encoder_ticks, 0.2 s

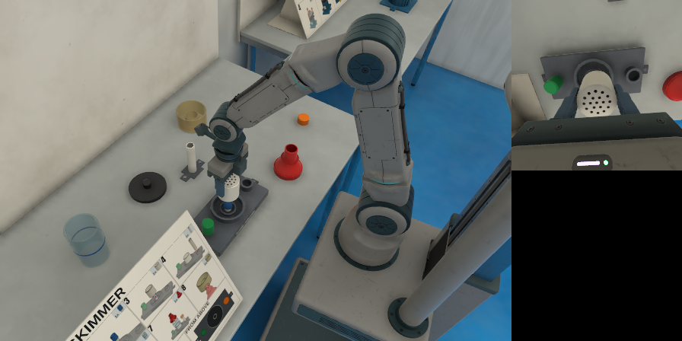R joints -6 14 -1 127 1 38 12, 438 32 888, 1 0 -100, -13 -99 0, 57. Torso joints 452. Base. Camera 136 618 1739, 23 -60 -77, -90 -42 6
1985,2211,2037,3494,2055,2484,2180,57,452,0,0,2048

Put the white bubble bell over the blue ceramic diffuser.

1972,2258,2040,3513,2054,2418,2197,47,452,0,0,2048
